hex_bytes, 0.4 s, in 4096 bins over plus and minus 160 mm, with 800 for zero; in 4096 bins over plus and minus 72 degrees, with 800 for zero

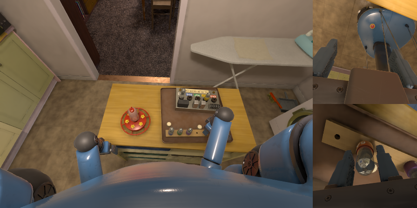R 314 777 263, 0 100 -1, -82 -1 -58, 40. L -261 719 126, 0 100 0, 100 0 10, 94. Base. Camera 836, 0 86 50, 100 0 0

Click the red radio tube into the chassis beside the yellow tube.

7F97FE814800800800904800800800800800800000800800800
